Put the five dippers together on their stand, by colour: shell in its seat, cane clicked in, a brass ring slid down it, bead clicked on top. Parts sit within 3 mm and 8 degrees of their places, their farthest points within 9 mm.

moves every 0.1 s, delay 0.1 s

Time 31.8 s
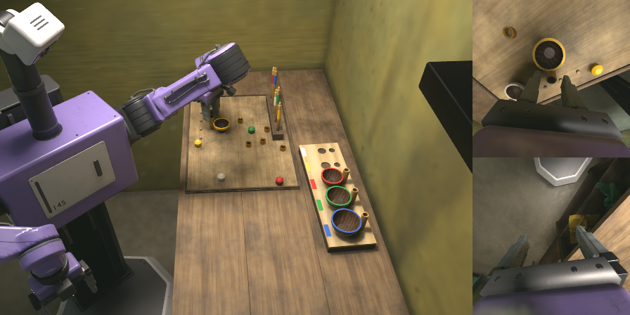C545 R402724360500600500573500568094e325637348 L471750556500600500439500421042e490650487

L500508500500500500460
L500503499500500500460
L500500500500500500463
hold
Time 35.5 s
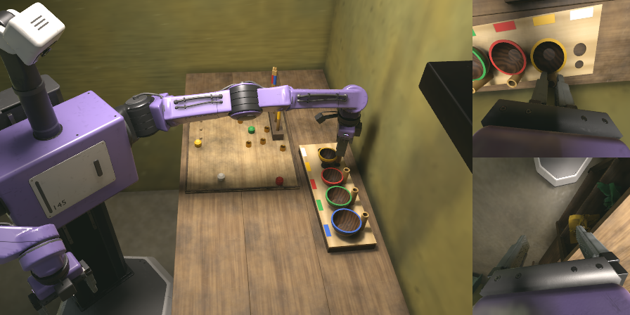C545 R402724360500600500573500568094e325637348 L580744501500600500522500597019e500677481

hold
L500500500
hold
hold
L500504499
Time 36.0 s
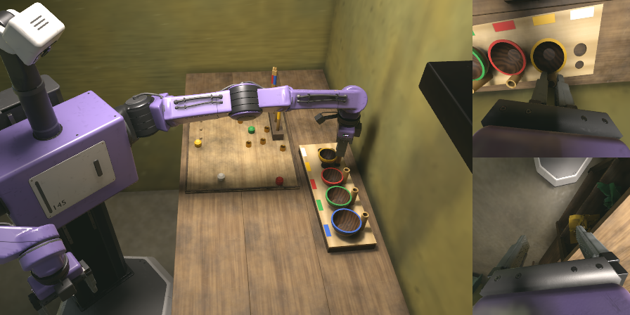C545 R402724360500600500573500568094e325637348 L580745501500600500522500598019e500677481

L500509499500499500500
L500513499
L500514499
L500510499
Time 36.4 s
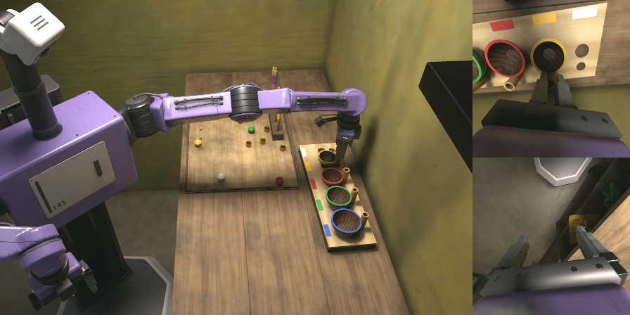C545 R402724360500600500573500568094e325637348 L580748501500600500521500598019e500678481

hold
hold
hold
L500500500500500500523
hold
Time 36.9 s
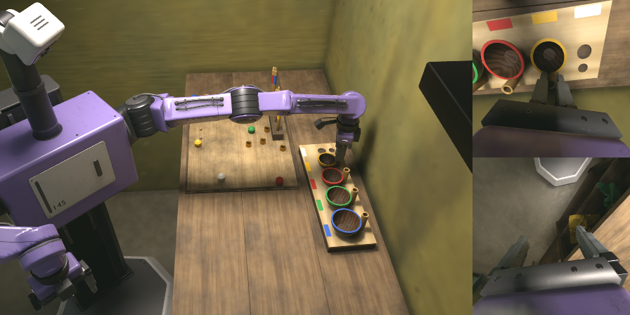C545 R402724360500600500573500568094e325637348 L580750501500600500521500598019e500679481

hold
hold
L500498500
L499492500
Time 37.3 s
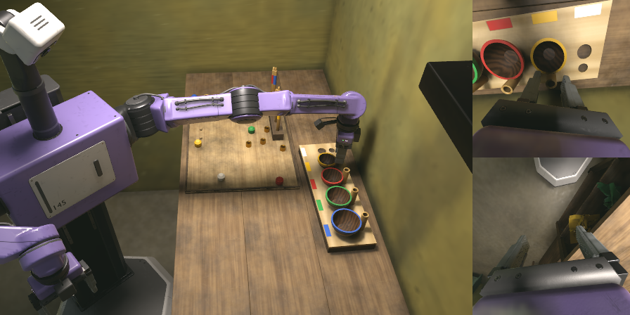C545 R402724360500600500573500568094e325637348 L580750501500600500521500598042e500679481

L497485501
L488477505e496474486
L476473510500498501500
L458473517500495502500
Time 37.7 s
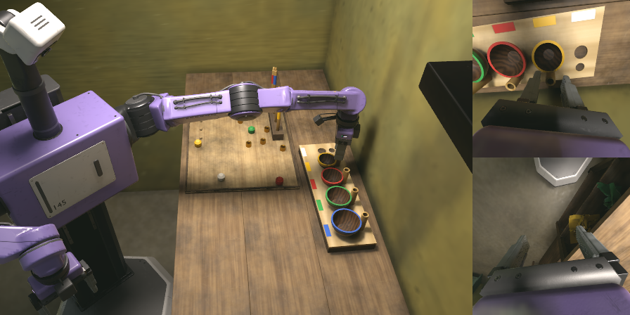C545 R402724360500600500573500568094e325637348 L578745502500600500521500598042e499676480

L442478524501493503500
L430485528501490504500
L424491531501488504500e476458477
L423496531500487505500e478467481
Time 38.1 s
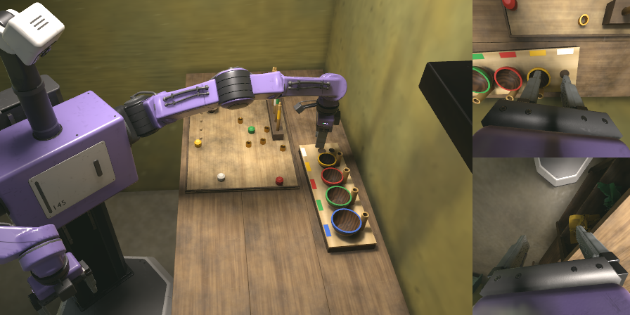C545 R402724360500600500573500568094e326637348 L560738509497600500513500599042e493659471

L423499532500486505500e482475487
L424501533500486506500e485480494
L425502536500486506500e488484500
L427503539500486506500e493488506
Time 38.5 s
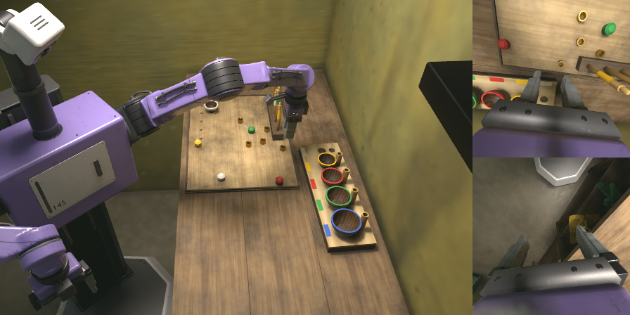C545 R402724360500600500573500568094e326637348 L535737520493600499497501600042e486648466

L429503542500486506500e497491512
L432503546500486506500e501495519
L435503549499486506500e503498526
L437502552499486505500e506502533
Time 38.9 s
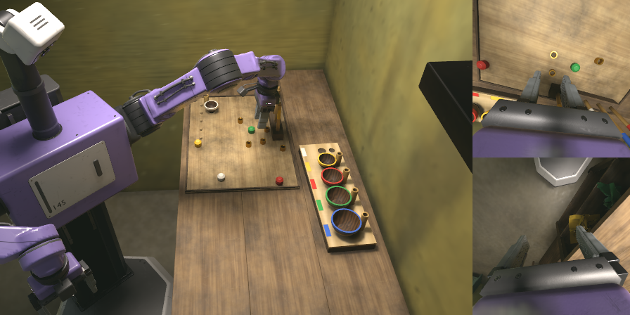C545 R402724360500600500573500568094e326637348 L512738534487599497481501598042e484644469

L440502555499487505500e507505539
L443502558499487505500e508509545
L446502560499487505500e507513551
L448503561499486505500e505516555
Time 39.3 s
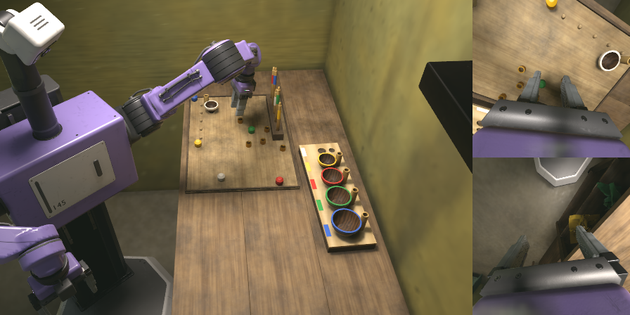C545 R402724360500600500573500568094e325637348 L493739553483598493466501594042e486645482

L450504562499486505500e501520559
L450506563499488505500e498524561
L452508562499489504500e495528560
L457511555499492503500
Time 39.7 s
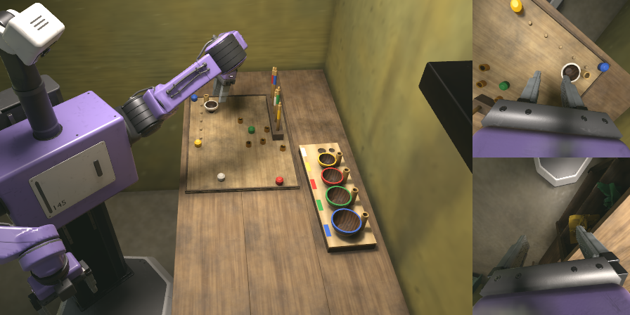C545 R402724360500600500573500568094e325637348 L476740573479597488452501588042e487651501

L465514545
L477514530500498501500
L487512518
L495508509
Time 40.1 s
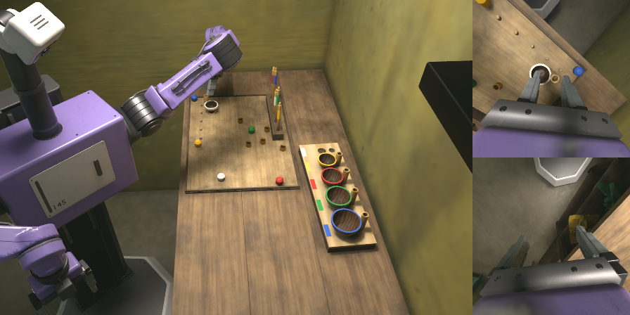C545 R402724360500600500573500568094e325637348 L465744587478596485447501585042e485660517

L498505504
hold
L500501500
hold
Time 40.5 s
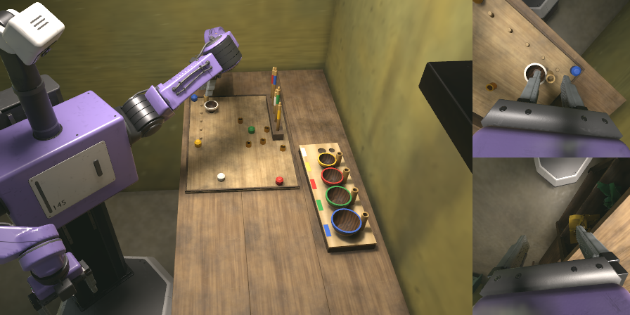C545 R402724360500600500573500568094e325637348 L464746589478596485447501585042e484662519

hold
L500507500
L500515500
L500521501
L501522501
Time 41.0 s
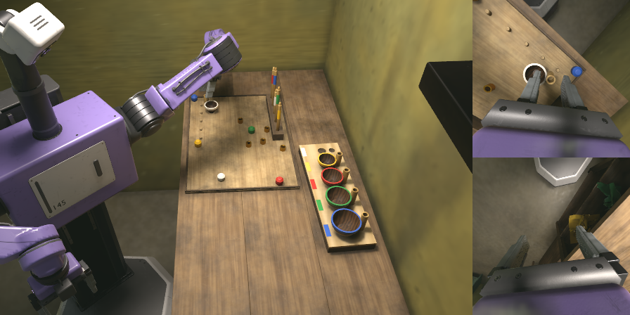C545 R402724360500600500573500568094e325637348 L464749589478596486447501585042e484663520

L501515501
L500508500500500500460
L500502500500500500460
L500500499500500500476
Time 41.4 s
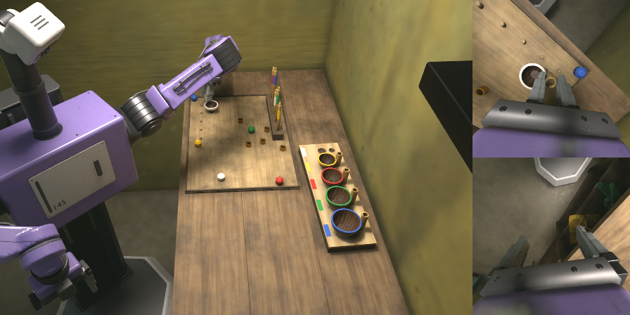C545 R402724360500600500573500568094e325637348 L464753589478596485447501585019e484665521

hold
L500499500
L501492499
L503483497
L513472487500504500500
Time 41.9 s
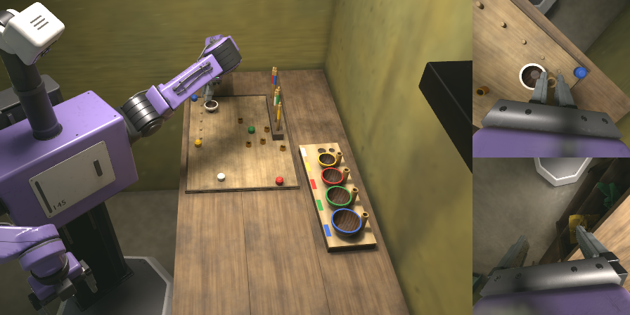C545 R402724360500600500573500568094e325637348 L464753589478596485447501585019e484665521

L524466476500508500500
L537464463500517500500
L546466454500525500500e509468443
L553471449500533500500e508472437
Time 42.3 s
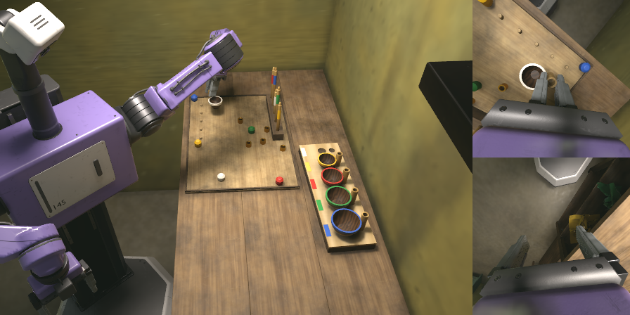C545 R402724360500600500573500568094e326637348 L471743583477597488454500589019e486657512

L556475446499537500500e504477435
L557479445499539500500
L557481445499539500500
L558482445500539501500
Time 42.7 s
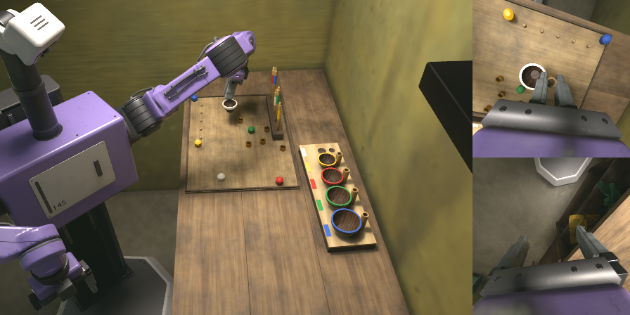C545 R402724360500600500573500568094e325637348 L489734566474597498492500600019e488648491

L560484446500539500500e492490450
L562486447500539500500e492494456
L564488448499539500500e493498463
L566491450499539500500e495501472
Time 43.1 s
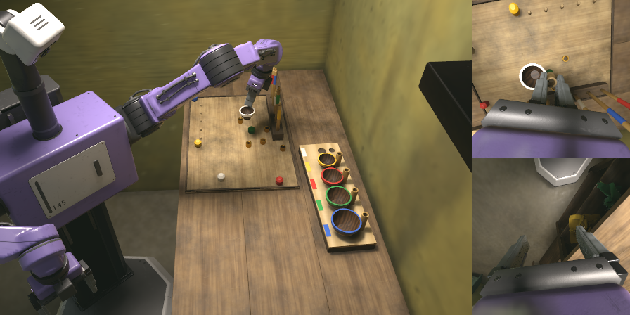C545 R402724360500600500573500568094e325637348 L508729548476596510536500593019e485644474

L568494453500539500500e498504479
L571498457500539500500e504509488
L574503461500539499500e510514496
L577509468499539499500e516521505
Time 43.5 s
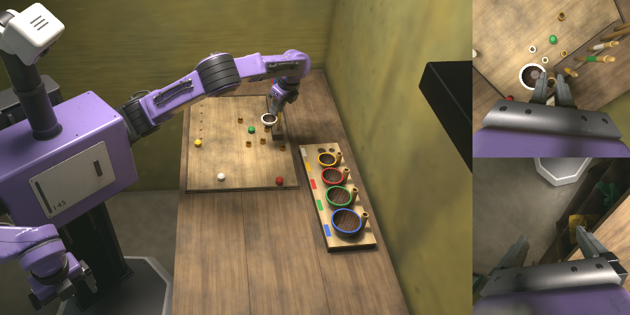C545 R402724360500600500573500568094e325637348 L531726531481596520573500568019e484646465

L579516476499538499500
L580524483500537499500
L578530489500534499500
L568533493500526499500
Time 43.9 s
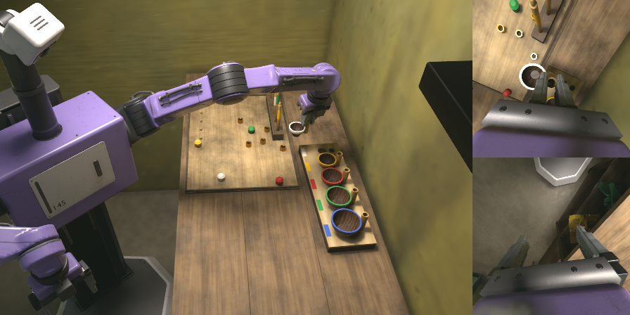C545 R402724360500600500573500568094e325637348 L556731522491596525595501530019e491654469

L555533496500517498500
L536527499500509498500
L520520501
L509511502
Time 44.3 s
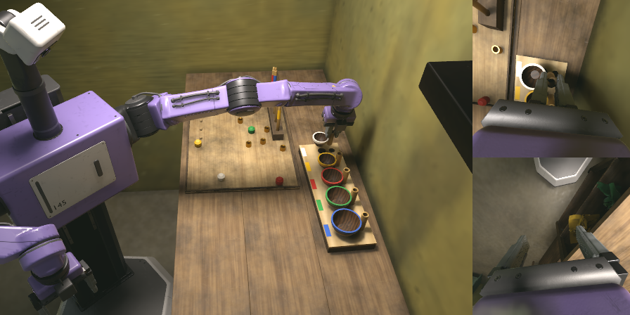C545 R402724360500600500573500568094e325637348 L576741519497596527600501506019e499672480

L503506502
L501503501
hold
hold
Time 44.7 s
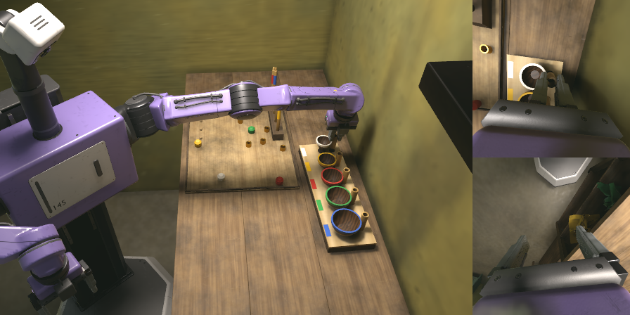C545 R402724360500600500573500568094e325637348 L579745519499596527600500505019e500677482

hold
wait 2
L499504500
L499509499
L499513499
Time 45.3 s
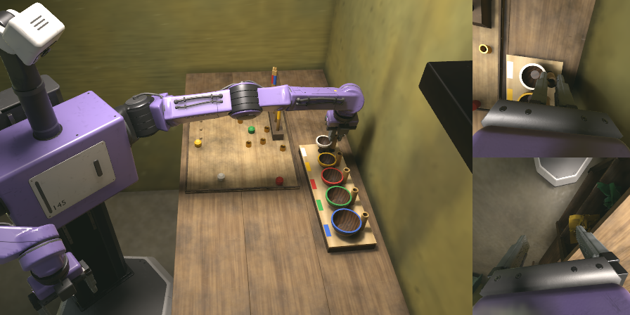C545 R402724360500600500573500568094e325637348 L579745520499596527600500505019e500677482

L499514499
L499510500
hold
hold
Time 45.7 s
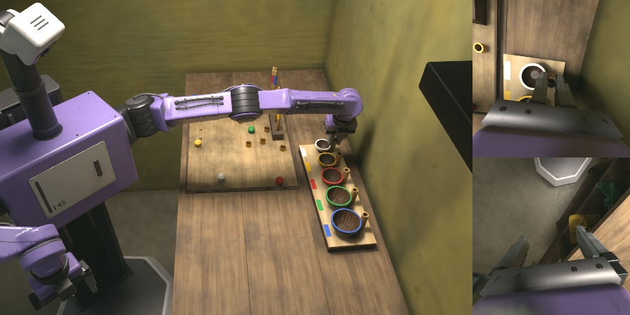C545 R402724360500600500573500568094e325637348 L578749519499596527600500505019e500679482

L500500500
L500500500
hold
hold
L500500500500500500523
